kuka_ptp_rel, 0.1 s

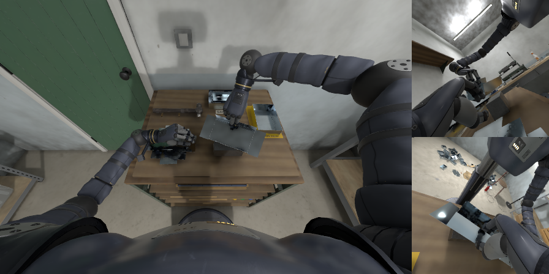R joints 96 29 -106 80 -52 87 70, 497 -123 173, 9 -3 -100, -90 41 -10, 0, tips 14 43 122, 20 54 125, 6 54 125, -10 43 55, -22 42 51. L joints 15 31 -26 86 131 -70 -94, 443 71 99, 0 -85 -53, 0 53 -85, 24, tips 15 -27 124, 24 -67 125, 7 -67 125, -10 -40 66, -21 -39 59. Torso joints 796. Base. Head 0 56. Camera 122 0 615, 56 0 -83, 0 -100 0

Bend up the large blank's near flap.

R: PTP_REL {A1 -0.70, A2 -2.20, A3 -0.01, A4 -1.83, A5 -1.22, A6 1.96, A7 -4.42}
L: GRIP(24.0)
